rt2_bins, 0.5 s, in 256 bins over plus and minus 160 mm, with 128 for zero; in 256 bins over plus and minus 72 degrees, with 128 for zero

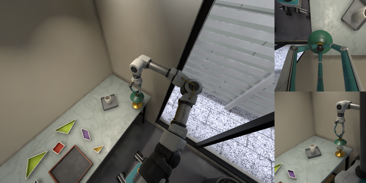R 499 -440 224, -1 0 -100, 93 -38 -1, 21, tips 0 -18 199, 14 8 199, -15 9 199. Base. Camera 130 -63 975, 41 -42 -81, -72 -70 0

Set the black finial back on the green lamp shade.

0 128 128 123 127 127 108 246 128 130 127 125 127 126 131 126 126 128 128 128
